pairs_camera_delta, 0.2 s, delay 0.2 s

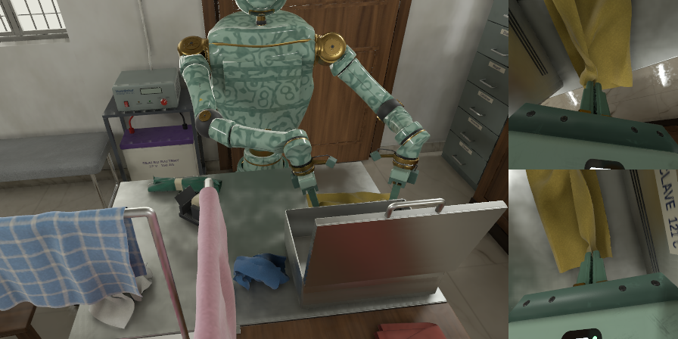R 190 102 1088, 34 83 45, -1 48 -88, 2. L 429 96 1082, -10 90 43, 51 -32 80, 2. Base. Camera 769, -3 -81 -59

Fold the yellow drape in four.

R: position x=+0 y=+7 z=+0 rotation rx=-0.2 ry=+0.1 rz=+0.0 grip=+1 | L: position x=+0 y=+7 z=+1 rotation rx=-0.5 ry=+0.8 rz=+0.3 grip=+1 | base forward=+0 left=+0 turn_left=+0.0
